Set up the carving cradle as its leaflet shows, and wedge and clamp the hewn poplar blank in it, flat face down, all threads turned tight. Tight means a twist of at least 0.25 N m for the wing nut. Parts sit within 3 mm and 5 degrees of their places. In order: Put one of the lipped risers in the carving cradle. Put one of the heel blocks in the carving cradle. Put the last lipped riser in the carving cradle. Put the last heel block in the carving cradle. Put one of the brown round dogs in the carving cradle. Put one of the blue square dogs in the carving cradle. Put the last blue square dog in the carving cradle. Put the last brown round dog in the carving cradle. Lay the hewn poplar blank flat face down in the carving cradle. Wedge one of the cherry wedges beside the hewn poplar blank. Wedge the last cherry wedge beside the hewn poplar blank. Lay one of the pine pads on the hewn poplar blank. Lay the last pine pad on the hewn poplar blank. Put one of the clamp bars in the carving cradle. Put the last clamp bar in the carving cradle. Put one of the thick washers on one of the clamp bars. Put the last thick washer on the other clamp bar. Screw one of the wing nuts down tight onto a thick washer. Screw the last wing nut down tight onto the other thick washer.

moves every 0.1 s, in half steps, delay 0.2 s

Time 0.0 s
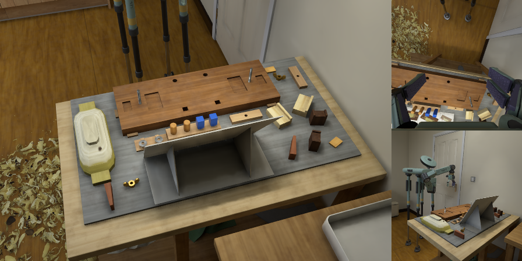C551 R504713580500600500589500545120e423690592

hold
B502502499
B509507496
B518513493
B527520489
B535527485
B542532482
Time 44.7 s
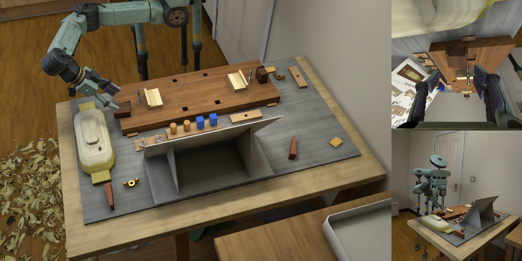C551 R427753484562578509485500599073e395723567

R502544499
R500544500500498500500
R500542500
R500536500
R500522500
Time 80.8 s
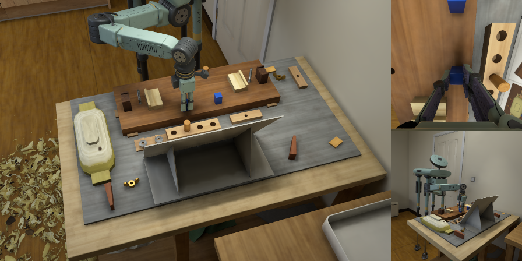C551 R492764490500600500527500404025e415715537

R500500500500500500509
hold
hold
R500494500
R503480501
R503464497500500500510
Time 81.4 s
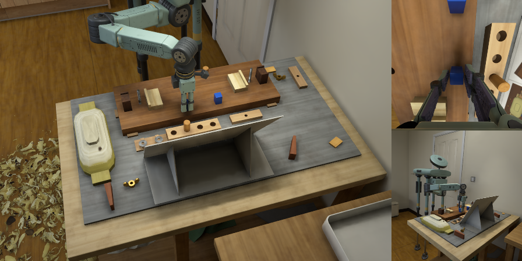C551 R492764490500600500527500404034e415715537

R501450487
R501448467
R505456435
R506472413
R507484408
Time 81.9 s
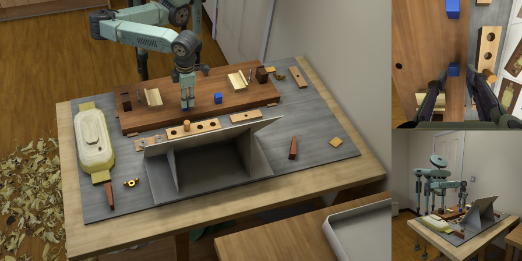C551 R492755487500600500527500404044e418711536

R505496420
R503516445
R501528467
R501522487
R500510496
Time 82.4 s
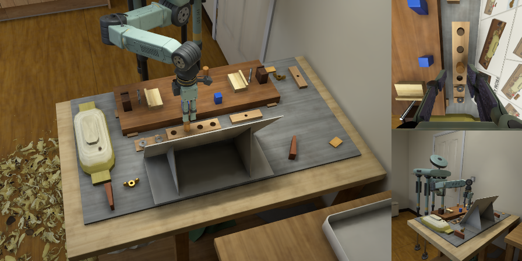C551 R493752467500600501527501404045e429710527

hold
hold
R500502500
hold
hold
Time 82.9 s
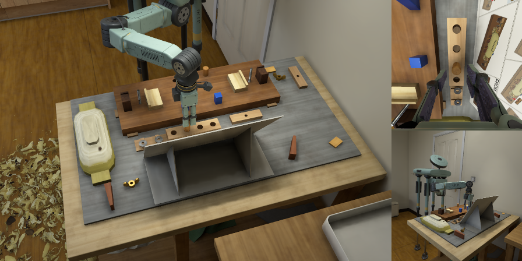C551 R493755465500600500527500404044e429712526

hold
R500510500
R498522501
R498532501
R500534500499500498500
R500532500
R500526500
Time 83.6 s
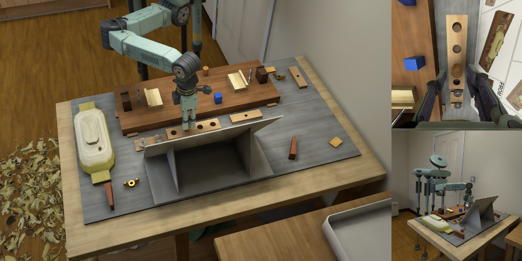C551 R493760466500600500527500404044e428714526

R501516502
hold
hold
R499498498500500500469
hold
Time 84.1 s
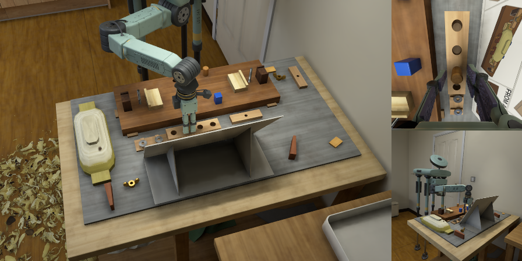C551 R493764466500600500527500404045e427716526

R500500500
hold
hold
hold
hold
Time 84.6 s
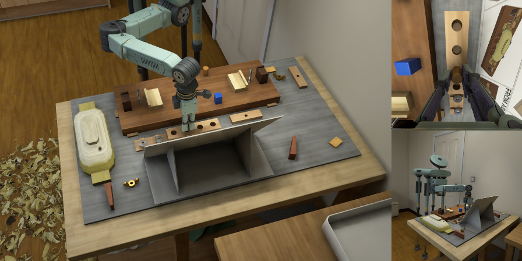C551 R493764466500600500527500404023e427716526

hold
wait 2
R500480500
R498460501
R493448509
R486454523
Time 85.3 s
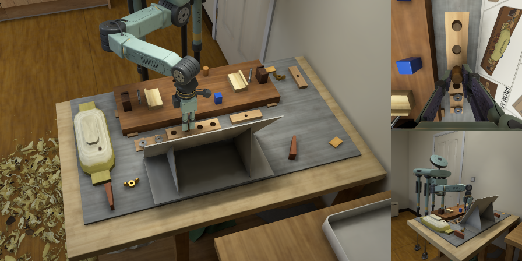C551 R493762466500600500527500404022e427716526

R468462548
R451472575
R441482592
R441488603
R452490612
